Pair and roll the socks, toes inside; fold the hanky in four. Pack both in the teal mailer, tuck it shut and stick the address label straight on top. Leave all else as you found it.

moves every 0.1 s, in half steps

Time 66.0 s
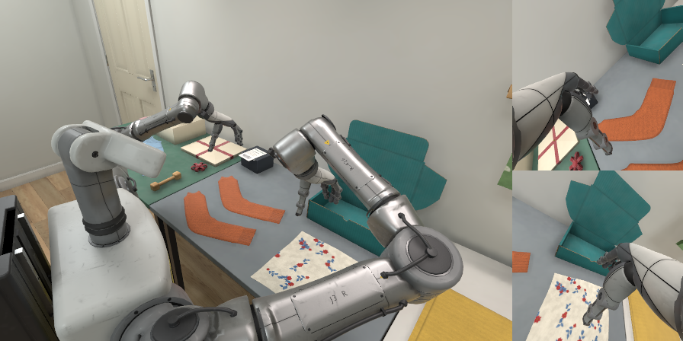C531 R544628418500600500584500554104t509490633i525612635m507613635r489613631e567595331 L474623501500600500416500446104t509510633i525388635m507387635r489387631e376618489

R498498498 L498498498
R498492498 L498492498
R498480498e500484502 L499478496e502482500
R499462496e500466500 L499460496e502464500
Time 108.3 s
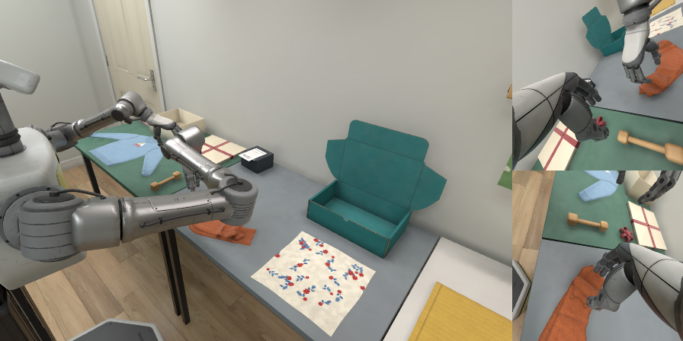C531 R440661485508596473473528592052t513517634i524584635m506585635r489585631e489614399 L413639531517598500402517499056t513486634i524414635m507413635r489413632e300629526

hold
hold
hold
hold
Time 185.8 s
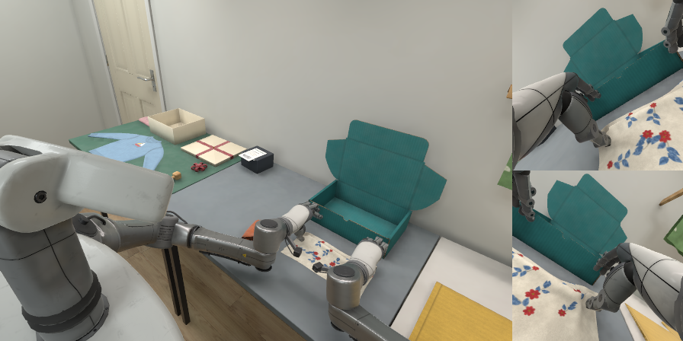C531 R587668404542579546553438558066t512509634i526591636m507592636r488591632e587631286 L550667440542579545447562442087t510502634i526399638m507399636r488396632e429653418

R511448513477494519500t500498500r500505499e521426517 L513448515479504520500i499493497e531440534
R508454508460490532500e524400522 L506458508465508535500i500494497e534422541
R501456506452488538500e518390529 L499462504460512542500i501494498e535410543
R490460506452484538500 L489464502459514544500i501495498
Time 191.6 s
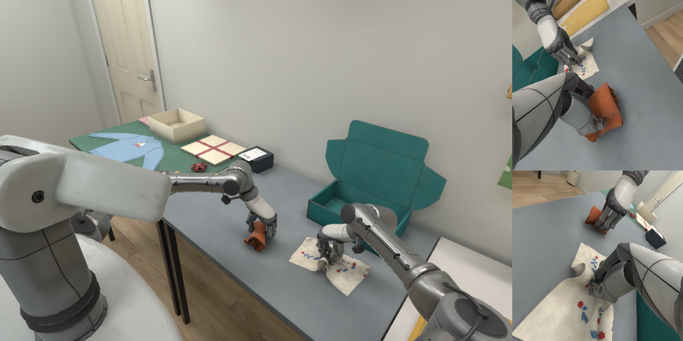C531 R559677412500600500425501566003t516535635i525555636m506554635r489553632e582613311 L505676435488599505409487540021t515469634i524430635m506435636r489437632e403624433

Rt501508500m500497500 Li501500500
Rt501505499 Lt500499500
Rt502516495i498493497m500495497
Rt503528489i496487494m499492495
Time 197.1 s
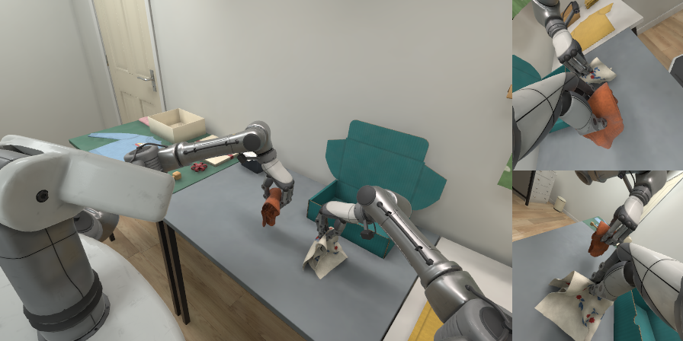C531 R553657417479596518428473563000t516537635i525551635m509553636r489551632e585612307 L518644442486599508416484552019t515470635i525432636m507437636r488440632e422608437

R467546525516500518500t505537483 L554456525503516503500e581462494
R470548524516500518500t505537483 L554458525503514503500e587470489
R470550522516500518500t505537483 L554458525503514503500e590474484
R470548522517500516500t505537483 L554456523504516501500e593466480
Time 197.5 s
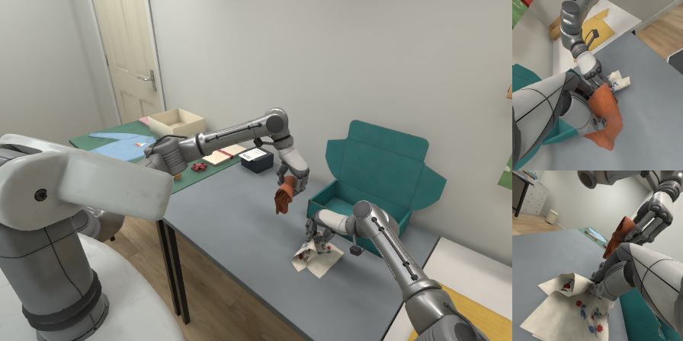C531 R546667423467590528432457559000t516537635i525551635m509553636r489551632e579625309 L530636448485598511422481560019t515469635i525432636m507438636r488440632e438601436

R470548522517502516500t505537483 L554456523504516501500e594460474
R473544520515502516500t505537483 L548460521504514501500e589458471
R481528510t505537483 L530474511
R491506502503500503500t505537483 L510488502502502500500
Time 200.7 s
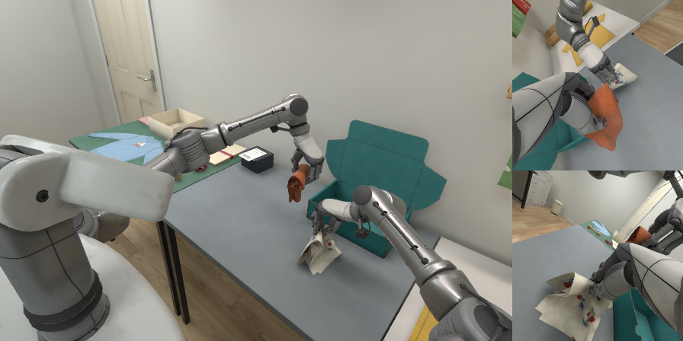C531 R551655419478596520428471563000t516537635i525551635m509553636r489551632e585609308 L539629452485598514428480567019t515469635i525432636m507438636r488440632e453594431

R534410467485500484500t505537483e512420494 L513496489
R537406465487500485500t505537483e510420494 L525496481
R545412465487500485500t505537483e505430497 L532496477
R553426465488500489500t505537483e502446492 L532496477
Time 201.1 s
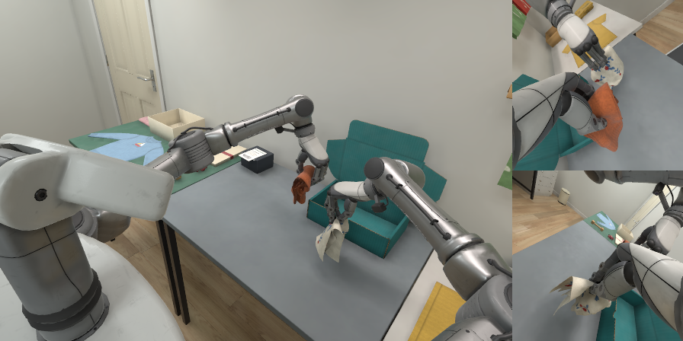C531 R560636411491599509425487565000t516538635i525551635m509553636r489551632e587593305 L544628450485598514428479567019t515469635i525432636m507438636r488440632e457593429

R572444465493500494500t505537483 L534494477
R586464464497500497500t505537483 L532496477
R596478465498502500500t505537483 L532498477
R598480467t505537483 L534494477
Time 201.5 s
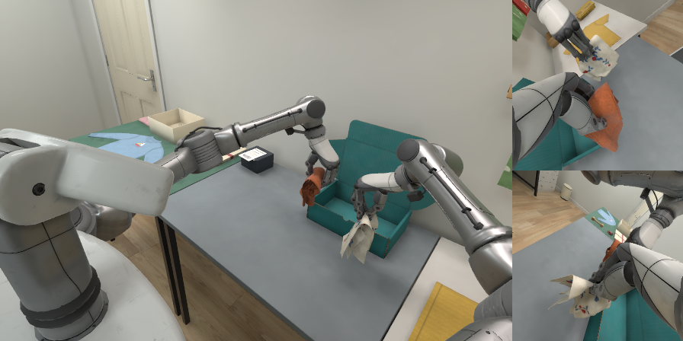C531 R577627404493600506426491566000t516538635i525551635m509553636r489551632e589588301 L551628446485598514428479567019t515469635i525432636m507438636r488440632e464591426

R600480466500502500500t505537483 L532496477
R598478465500504498500t505537483e497488503 L528496478
R598478465t505537483e493482515 L516496485
R591480470t505537483e484482525
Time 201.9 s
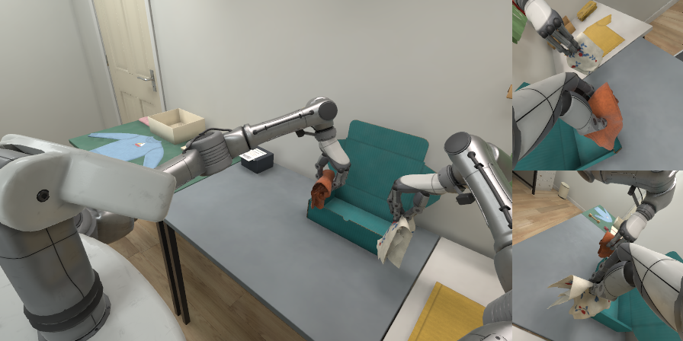C531 R599623397493600506427491568000t516538635i525551635m509553636r489551632e590586300 L557628442485598514429479567019t515469635i525432636m507438636r488440632e470591422

R556486480498502500500t505537483
Rt505537483
R496498499498500498500t505537483
Rt505537483
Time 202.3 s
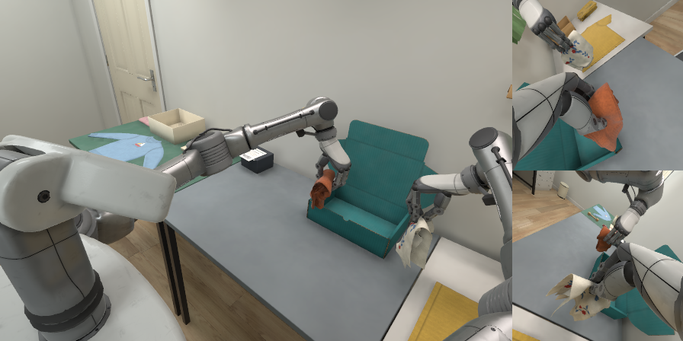C531 R606622395493600506428491568000t516538635i525551635m509553636r489551632e589584301 L557627442485598514428479567019t515469635i525432636m507438636r488440632e470591422

Rt505537483
Rt505537483
Rt505537483
R494496499t505537483 L494496499
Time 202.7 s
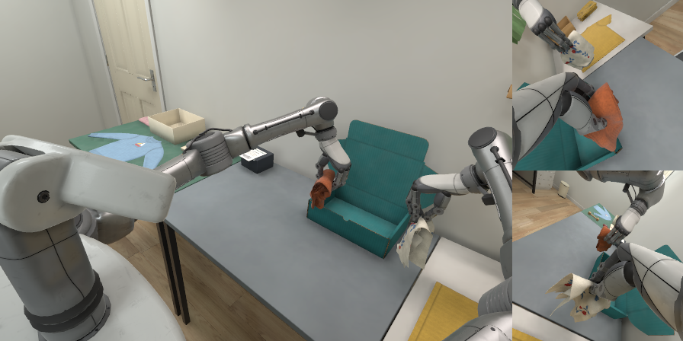C531 R606622395494600506427491568000t516538635i525551635m509553636r489551632e589584301 L557627442485598514428479567019t515469635i525432636m507438636r488440632e470591422

Rt505537483
Rt505537483
R496498499t505537483
Rt505537483
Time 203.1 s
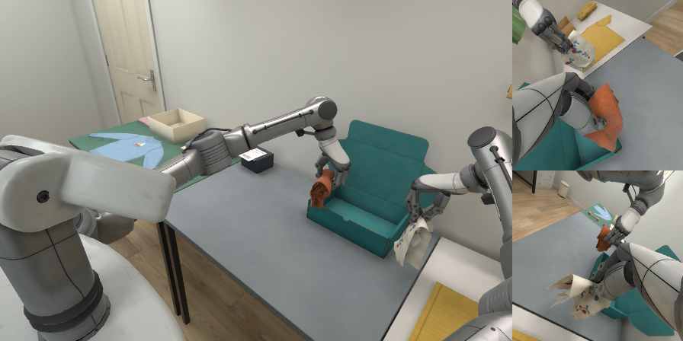C531 R606621395494600506427492568000t516538635i525551635m509553636r489551632e589584301 L557627442485598514428479567019t515469635i525432636m507438636r488440632e470591422

Rt505537483
Rt505537483
Rt505537483
Rt505537483
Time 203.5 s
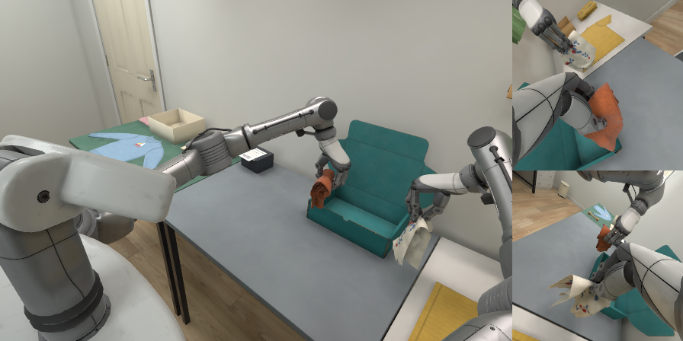C531 R606621395494600506427492568000t516538635i525551635m509553636r489551632e589584302 L557627442485598514428479567019t515469635i525432636m507438636r488440632e470591422

Rt505537483
Rt505537483
Rt505537483
Rt505537483
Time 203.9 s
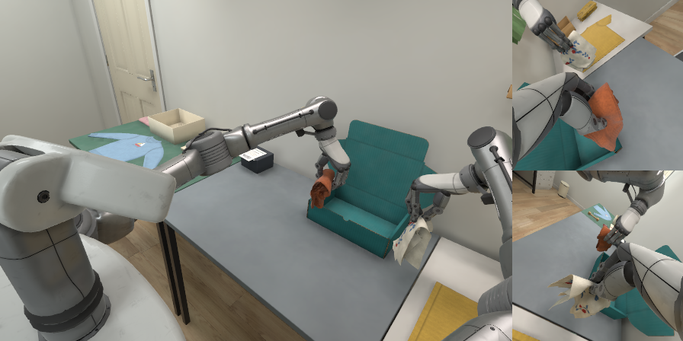C531 R606621395494600506427492568000t516538635i525551635m509553636r489551632e589584302 L557627442485598514428479567019t515469635i525432636m507438636r488440632e470591422

Rt505537483
Rt505537483
Rt505537483
Rt505537483
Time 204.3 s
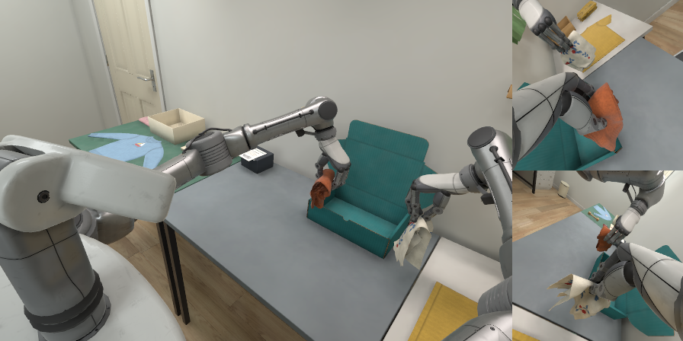C531 R606621395494600506427492568000t516538635i525551635m509553636r489551632e589584302 L557627442485598514428479567019t515469635i525432636m507438636r488440632e470591422

Rt505537483
Rt505537483
Rt505537483
Rt505537483
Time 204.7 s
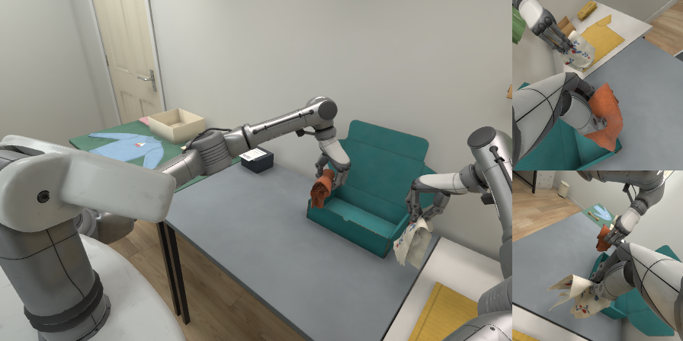C531 R606621395494600506427492568000t516538635i525551635m509553636r489551632e589584302 L557627442485598514428479567019t515469635i525432636m507438636r488440632e470591422

Rt505537483
Rt505537483
Rt505537483
Rt505537483 B504501500
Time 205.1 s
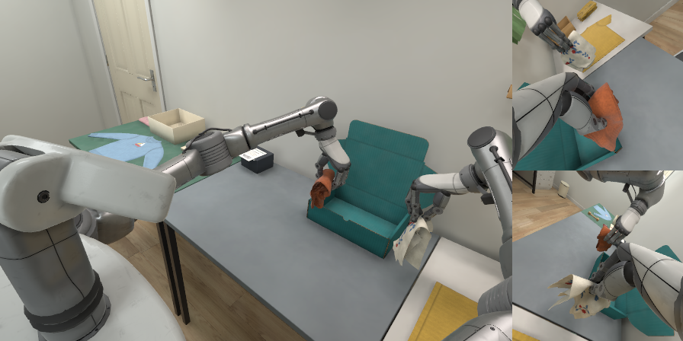C531 R606621395494600506427492568000t516538635i525551635m509553636r489551632e589584302 L557627442485598514428479567019t515469635i525432636m507438636r488440632e470591422

Rt505537483 B511505500
Rt505537483 B520509500
Rt505537483 B529513499
Rt505537483 B537516499
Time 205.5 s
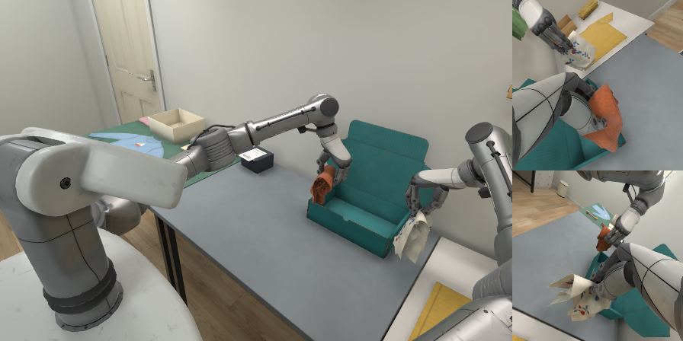C531 R608621402494600506427491568000t516538635i525551635m509553636r489551632e591584310 L560627449485598514429479567019t515469635i525432636m507438636r488440632e473591430

Rt505537483 B541518499
Rt505537483 B543519500
Rt505537483 B544519500
Rt505537483 B542518499
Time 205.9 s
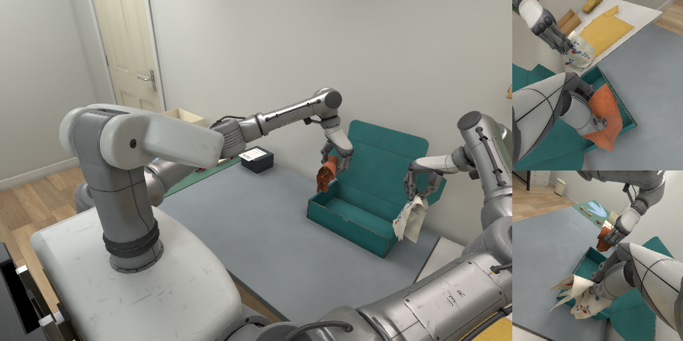C531 R615622421494600506427492568000t516538635i525551635m509553636r489551632e598584327 L567627467485598514429479567019t515469635i525432636m507438636r488440632e479591448

Rt505537483 B538516499
Rt505537483 B531514500
Rt505537483 B523510500
Rt505537483 B514506500
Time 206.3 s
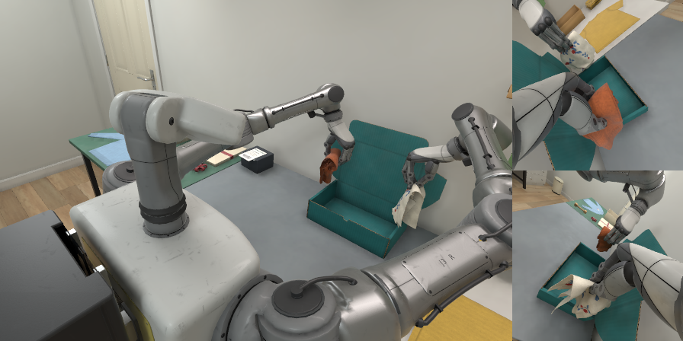C531 R621622435494600505428492568000t516538635i525551635m509553636r489551632e603584340 L572628481485598514429480567019t515469635i525432636m507438636r488440632e484591462

Rt505537483
Rt505537483
Rt505537483
Rt505537483
